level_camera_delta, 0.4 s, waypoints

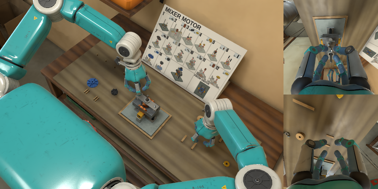R 281 913 406, 0 100 0, -89 0 -46, 32, tips 0 -22 124, 22 0 123, 0 23 123, -23 0 123. L 37 853 579, 21 96 -17, -6 18 98, 23, tips 0 18 123, 18 0 123, 0 -18 123, -18 0 123. Base. Camera 1034, 5 84 54, 100 -6 0

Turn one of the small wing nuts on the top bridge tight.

R500500500500500500501t500500500i500500500m500500500r500500500 L500522500494474505499t500499500i500500500m500501500r500500500
